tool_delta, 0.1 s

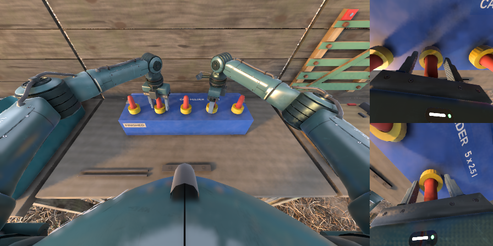R 135 397 474, 0 100 1, 33 0 94, 63. L -123 398 471, 0 100 1, 97 1 -23, 66. Base. Head 0 48. Camera 555, 0 74 67, 100 0 0

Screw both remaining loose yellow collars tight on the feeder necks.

R500500500500500451501 L500499500500500451499 E500499
